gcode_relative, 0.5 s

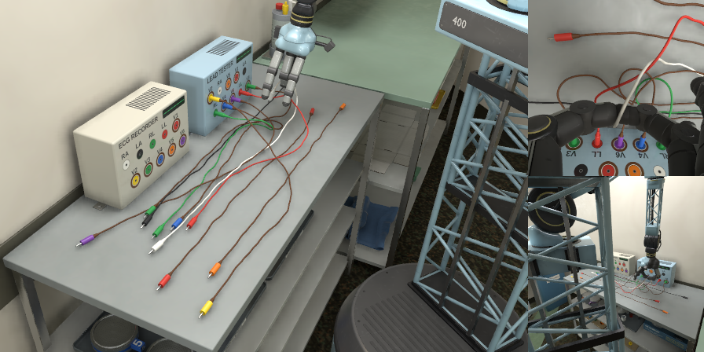R 284 -503 122, 12 -5 -99, 77 64 6, 0, tips 0 -10 157, 30 95 177, 0 6 159, -30 95 176. Base. Camera 1052 678 790, -42 -70 -57, -87 49 4

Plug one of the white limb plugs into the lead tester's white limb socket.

G91 G1 X-5.0 Y-2.7 Z0.3 A-0.2 B0.1 C-9.4 S0.4
